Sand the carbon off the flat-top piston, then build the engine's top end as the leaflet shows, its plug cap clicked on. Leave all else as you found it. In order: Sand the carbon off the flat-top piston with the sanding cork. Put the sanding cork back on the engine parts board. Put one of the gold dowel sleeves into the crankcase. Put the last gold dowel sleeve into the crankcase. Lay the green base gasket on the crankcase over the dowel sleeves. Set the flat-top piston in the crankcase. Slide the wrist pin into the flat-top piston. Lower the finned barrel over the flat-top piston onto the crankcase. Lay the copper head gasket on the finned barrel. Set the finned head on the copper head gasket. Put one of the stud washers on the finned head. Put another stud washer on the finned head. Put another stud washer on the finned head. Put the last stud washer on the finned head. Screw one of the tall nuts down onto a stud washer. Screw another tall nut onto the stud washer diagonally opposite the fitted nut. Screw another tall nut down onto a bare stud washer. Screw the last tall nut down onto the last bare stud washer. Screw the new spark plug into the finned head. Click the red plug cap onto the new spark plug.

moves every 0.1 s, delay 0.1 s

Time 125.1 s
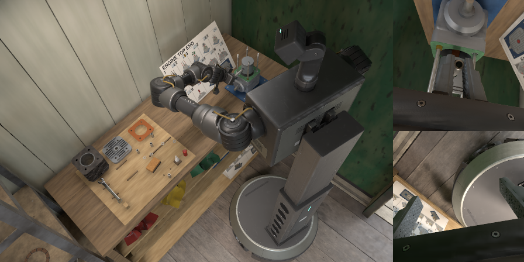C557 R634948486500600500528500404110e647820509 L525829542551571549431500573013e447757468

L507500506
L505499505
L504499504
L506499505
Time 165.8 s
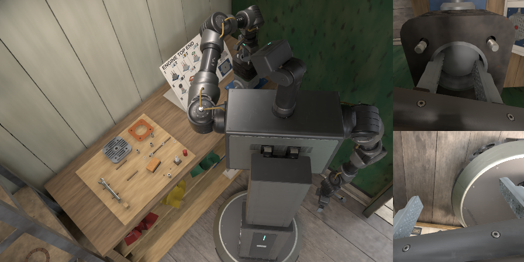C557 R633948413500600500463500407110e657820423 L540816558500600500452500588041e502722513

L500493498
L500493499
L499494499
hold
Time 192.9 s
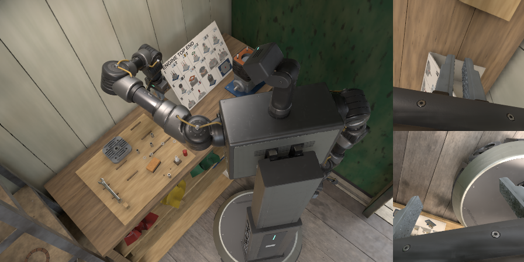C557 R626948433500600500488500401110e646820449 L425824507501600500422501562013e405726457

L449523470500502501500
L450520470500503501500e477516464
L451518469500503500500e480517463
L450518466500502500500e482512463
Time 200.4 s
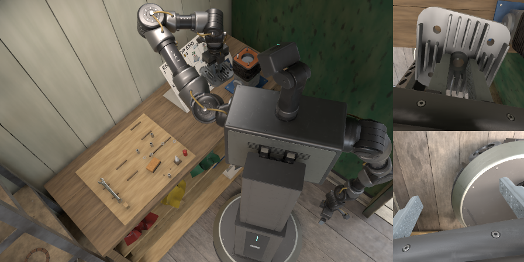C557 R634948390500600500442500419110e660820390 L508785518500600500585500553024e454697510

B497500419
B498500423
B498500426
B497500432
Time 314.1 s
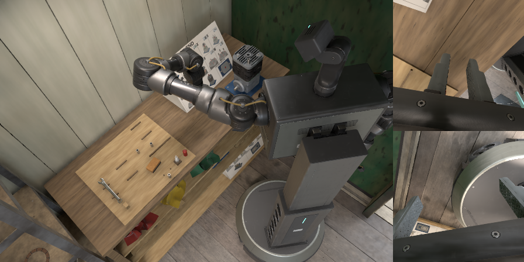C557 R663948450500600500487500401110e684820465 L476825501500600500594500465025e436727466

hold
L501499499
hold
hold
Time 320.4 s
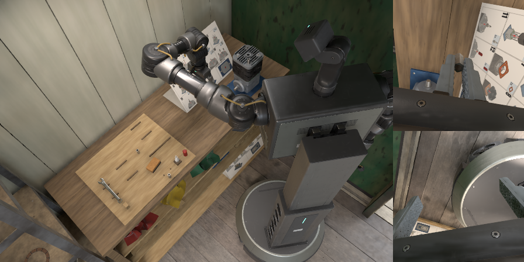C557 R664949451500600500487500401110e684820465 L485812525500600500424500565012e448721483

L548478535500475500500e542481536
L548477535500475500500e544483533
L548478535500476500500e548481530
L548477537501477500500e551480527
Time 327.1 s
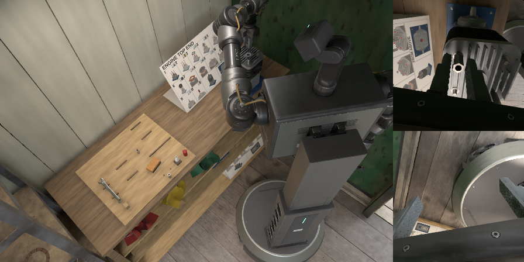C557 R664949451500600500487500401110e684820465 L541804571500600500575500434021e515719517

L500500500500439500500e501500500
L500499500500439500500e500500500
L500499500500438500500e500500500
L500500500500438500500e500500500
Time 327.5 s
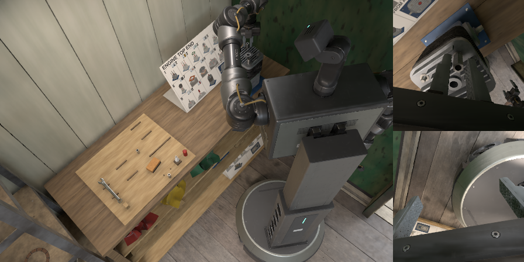C557 R664949451500600500487500401110e684820465 L541804571500600500599500514021e515720517

L500500499500438500500e500499500
L500500499500438500500e500499500
L500500500500438500500e501500500
L500500500500437500500e500501500
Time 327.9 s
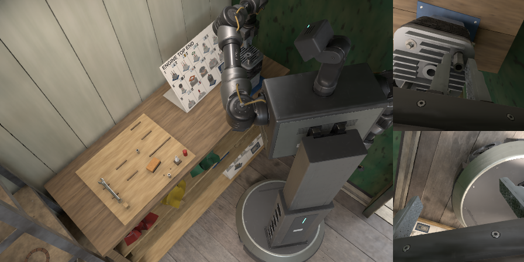C557 R663949451500600500487500401110e684820465 L541804570500600500553500585021e515719516

L500499500500438500500e500501500
L500500500500438500500e500500500
L500500500500439500500e500500500
L500500500500439500500e500500500
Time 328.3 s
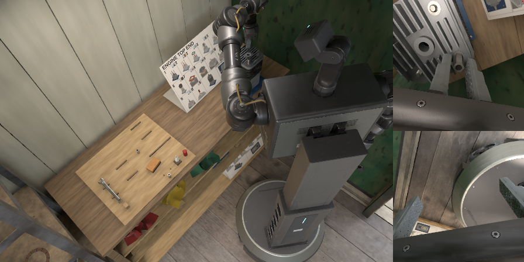C557 R664948451500600500487500401110e684820465 L541804571500600500469500595021e515720517

L500500500500438500500e501500500
L500500500500438499500e499500500
L500500500500439499500e499500500
L499500499500438500500e500499500
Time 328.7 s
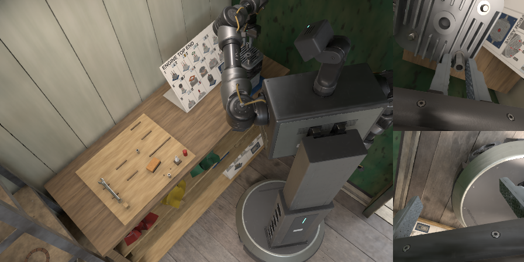C557 R664949451500600500487500401110e684820465 L541804571500600500407500538021e514720516

L499499500499439500500
L500499500500458500500
L501501499500482500500
L500501499500496500500
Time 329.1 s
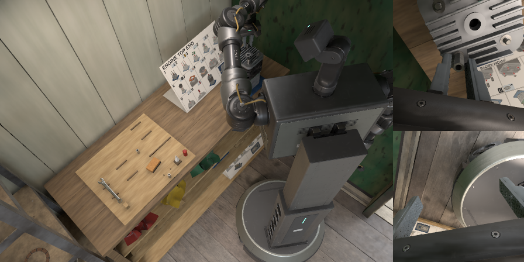C557 R664949451500600500487500401110e684820465 L541804571500600500402500479021e515721517

hold
L500499500
hold
L500500500500500500488
hold
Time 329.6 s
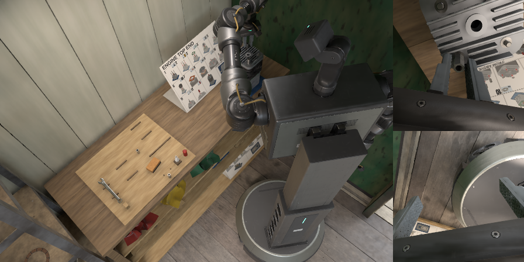C557 R664949451500600500487500401110e684820465 L541804571500600500402500478021e515721517

hold
hold
hold
hold
L500499500500509500500
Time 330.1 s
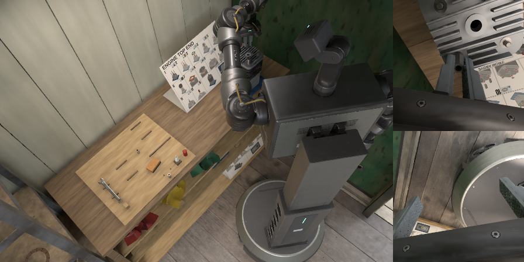C557 R664949451500600500487500401110e684820465 L541804571500600500402500478012e515721517

L500499500500532500500e500490498
L500499500500552500500
L500499500500561500500
L501499500500561500500
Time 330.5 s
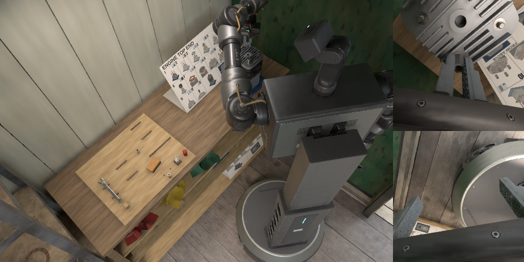C557 R664949451500600500487500401110e684820465 L541804571500600500408500538012e515717516

L501499500500561500500
L501499500500561500500e502495499
L501499500500561500500
L501499500500562499500e499500500
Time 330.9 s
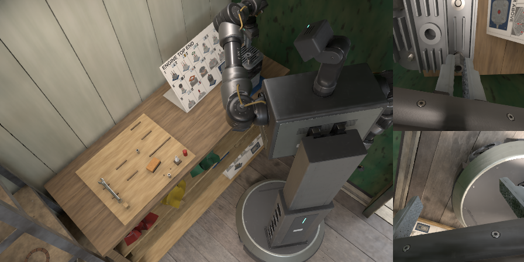C557 R664948451500600500487500401110e684820465 L541804571500600500469500595012e516714516

L501499500500562500500e499501500
L501499500500562500500e498502500
L501499500500561499500e498501500
L501499500500561500500e499499499
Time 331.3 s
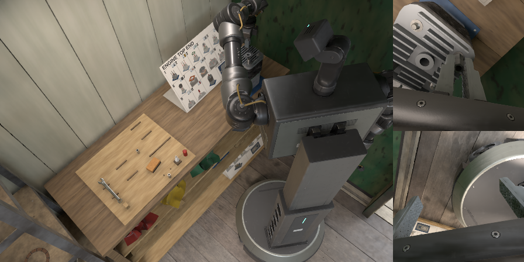C557 R663949451500600500487500401110e684820465 L541804571500600500553500585012e516715516

L501499499500562500500e500500500
L501499499500562500500
L501499499500562499500e499499500
L501499499500562500500e499501500
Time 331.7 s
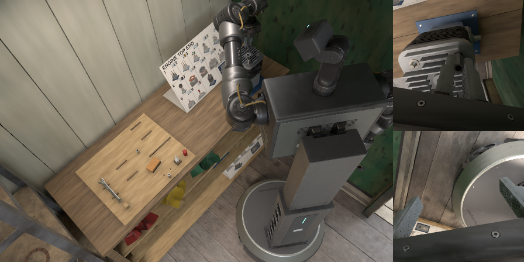C557 R663949451500600500487500401110e684820465 L541804571500600500599500514012e516714516

L500499499500562500500e498501500
L500499499500561500500e499500500
L500499499500562500500e500500500
L500499499500562500500e499500500
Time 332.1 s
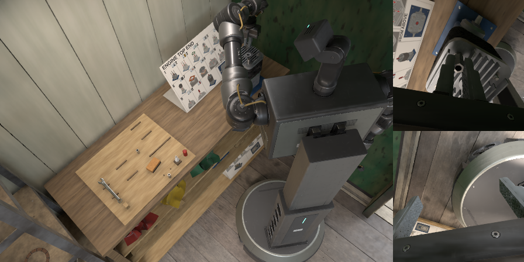C557 R664949451500600500487500401110e684820465 L541804571500600500574500433012e516715516

L500499499500562500500e499500500
L500499500500561500500e500500500
L500499500500561500500e502499500
L500499500500553500500
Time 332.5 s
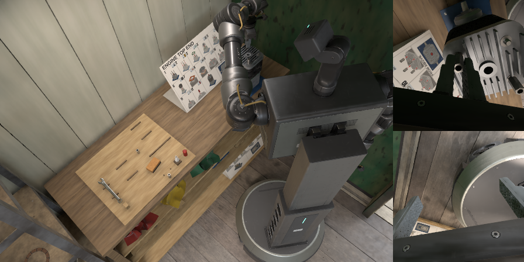C557 R663949451500600500487500401110e684820465 L541804571500600500496500400012e516715516

L500499500500530500500
hold
hold
L500499500500500500510
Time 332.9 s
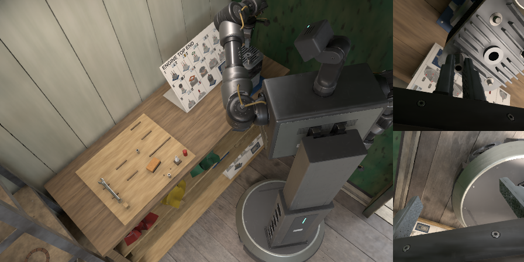C557 R664949451500600500487500401110e684820465 L541804571500600500470500405012e516713515

L500499500500500500509
hold
hold
L500500500500498500500
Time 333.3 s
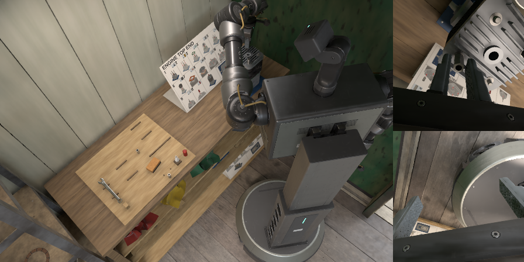C557 R664949451500600500487500401110e684820465 L541804571500600500470500405021e517713515

L500500500500480500500
L500500499500457500500
L500501499500443500500
L499500500500439500500
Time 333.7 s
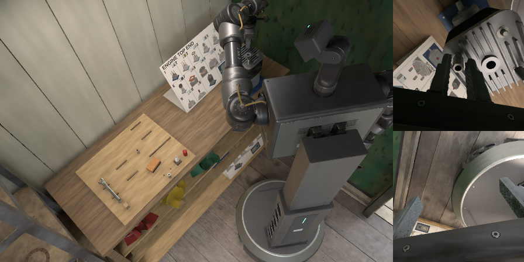C557 R664949451500600500487500401110e684820465 L541804571500600500519500402021e516716516

L499500500500439500500
L500500500500438500500e498507501
L500500499500438500500e498502500
L500499500500438500500e500500500
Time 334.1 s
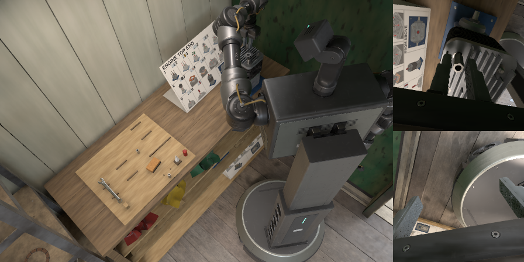C557 R663949451500600500487500401110e684820465 L541804571500600500588500452021e515720517

L500499500500439500500e500500500
L500500500500439500500e502498500
L500500500500439500500e501500500
L500500500500439500500e500501500
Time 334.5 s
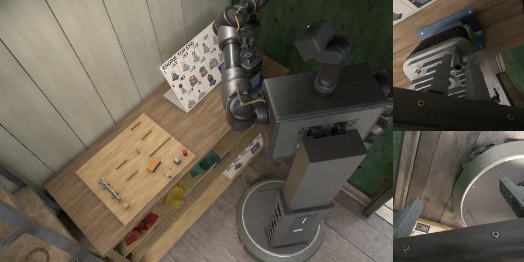C557 R663949451500600500487500401110e684820465 L541804571500600500594500535021e515719517

L500500499500438500500e499500500
L500500499500438500500e500499500
L500500500500438500500e501500500
L500500500500438500500e501500500
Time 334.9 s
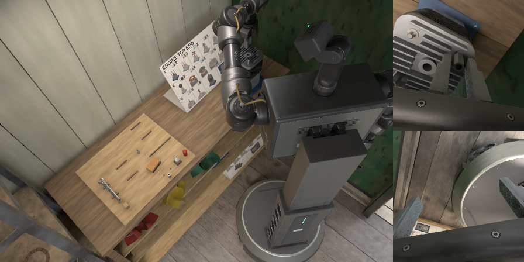C557 R663949451500600500487500401110e684820465 L541804571500600500533500594021e515720517

L500499500500438500500e500500500
L500499500500439500500e500501500
L499500500500438499500e498500500
L500500500500438499500e499499500
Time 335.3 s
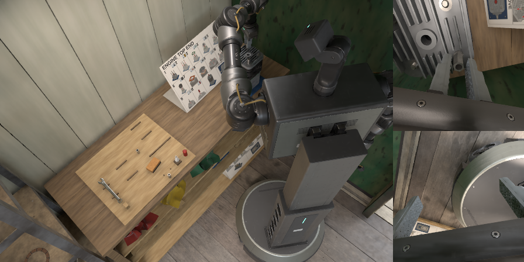C557 R663949451500600500487500401110e684820465 L541804571500600500449500586021e515720517

L500500500500438500500e501499500
L500500500500438500500e501499500
L500500499500439500500
L500499499500440500500e499501500
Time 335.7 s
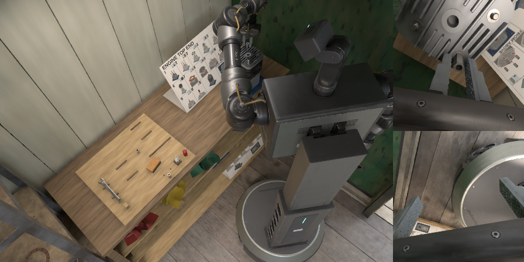C557 R664949451500600500487500401110e684820465 L541804571500600501401500516021e514720517

L500500500499458499500
L499500500500481500500
hold
L500500499500500500500
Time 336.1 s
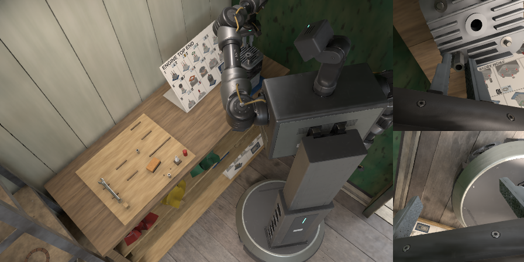C557 R664949451500600500487500401110e684820465 L541804571500600500402500478021e514720517

hold
L500500500500500500488
L500500500500500500500
hold
hold
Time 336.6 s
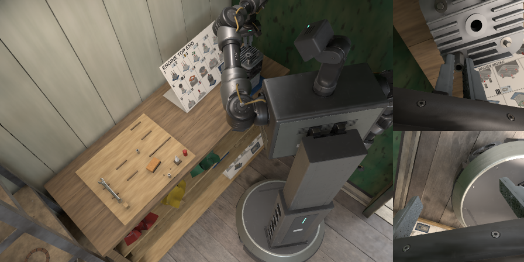C557 R664949451500600500487500401110e684820465 L541804571500600500402500478012e514720517

L500500500500509500500
L500500500500532500497
L500500500500552500497e503488498
L500500500500561500497
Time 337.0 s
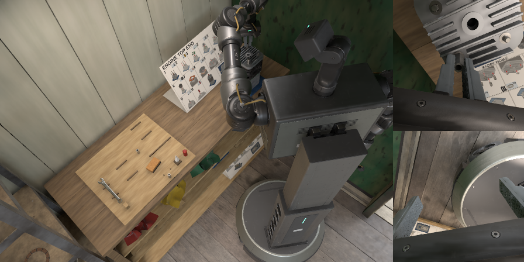C557 R664949451500600500487500401110e684820465 L541804571500600500400500496012e515720517

L500500500500562500505
L500500500500562500500e503494499
L501500500500561500500e501497499
L501500500500562500500e500498499
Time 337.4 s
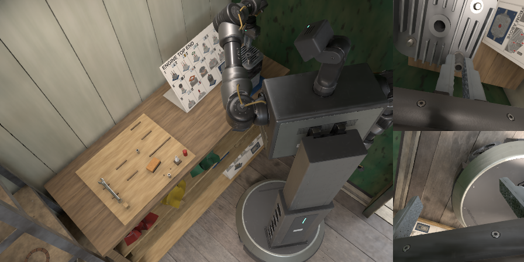C557 R664949451500600500487500401110e684820465 L541804571500600500440500580012e516715516

L501500500500562500500e499499499
L501500500500561500500e499502500
L501500500500561500500
L501500500500562500500e500501500
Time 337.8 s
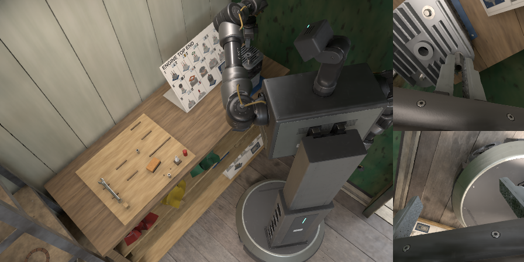C557 R663948451500600500487500401110e684820465 L541804571500600500523500597012e516714516

L501500499500562500500e498502500
L501500499500562500500e497502500
L500500499500561499500e498500500
L500500499500562499500e499499500
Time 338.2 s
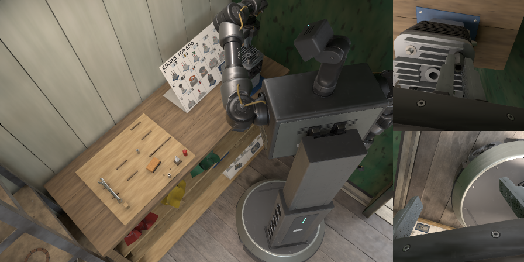C557 R663949451500600500487500401110e684820465 L541804571500600500589500545012e516715516

L500500499500562500500e499500500
L500500499500561500500e499500500
L500500499500561499500e499500500
L500500499500562499500e499500500
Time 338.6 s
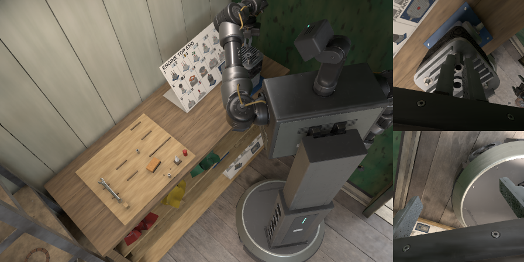C557 R664949451500600500487500401110e684820465 L541804571500600500592500460012e516714516

L500500499500562500500e499500500
L500500499500562500500e499500500
L500500499500561500500e499500500
L500500499500561500500e498501500
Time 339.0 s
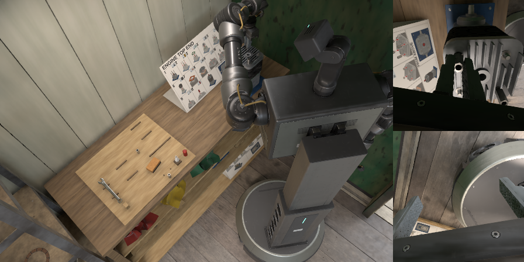C557 R663949451500600500487500401110e684820465 L541804571500600500528500404012e516714516

L500500500500553500500
L500500500500531500500
hold
hold
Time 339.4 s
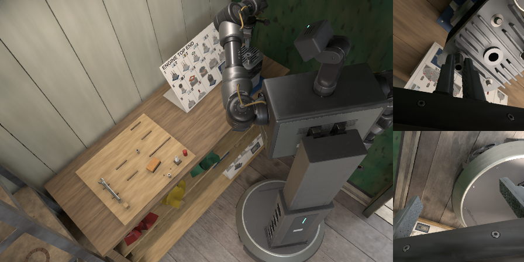C557 R664949451500600500487500401110e684820465 L541804571500600500470500404012e516714515

L500500500500500500510
L500500500500500500509
hold
hold
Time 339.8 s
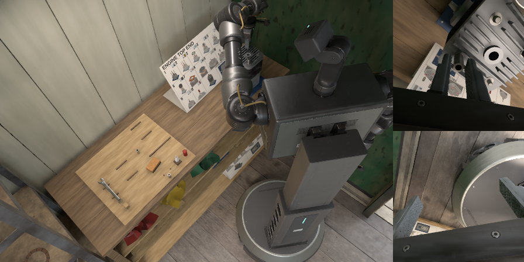C557 R664949451500600500487500401110e684820465 L541804571500600500469500405021e516714515

L500500499500498500500
L500500499500480500500
L500500500500457500500
L499500501500442500500
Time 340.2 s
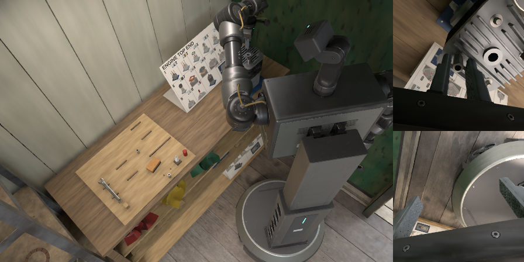C557 R664949451500600500487500401110e684820465 L541804570500600500488500401021e516715516

L499500500500439500500
L500500499500439500500
L500500499500439500500e499505501
L500500500500439500500e500500500
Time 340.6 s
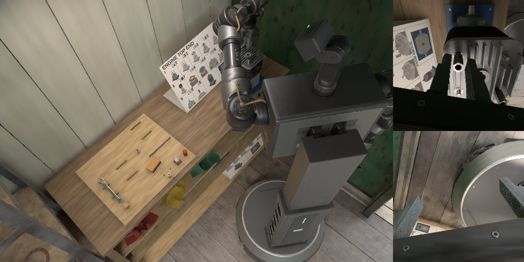C557 R664949451500600500487500401110e684820465 L541804571500600500559500419021e515720517

L500499500500439500500e501499500
L500500500500439500500e500501500
L500500500500439500500e501500500
L500500500500439500500e501499500
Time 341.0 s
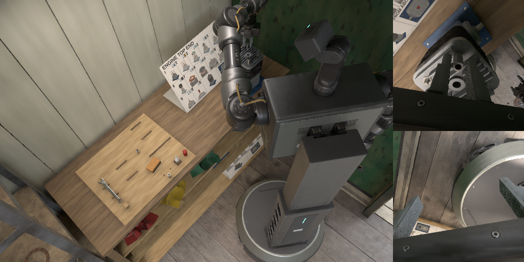C557 R664949451500600500487500401110e684820465 L541804571500600500600500493021e515720517

L500499500500438500500e501499500
L500500499500438500500e499500500
L500500500500438500500e499501500
L500500500500438500500e500500500
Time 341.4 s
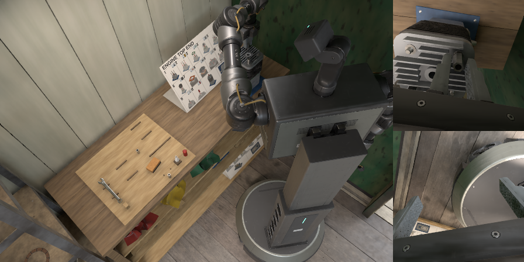C557 R664949451500600500487500401110e684820465 L541804570500600500562500579021e515720517

L500500500500439500500e501499500
L500500500500438500500e501499500
L500499500500438500500e500500500
L500499500500439500500e500501500
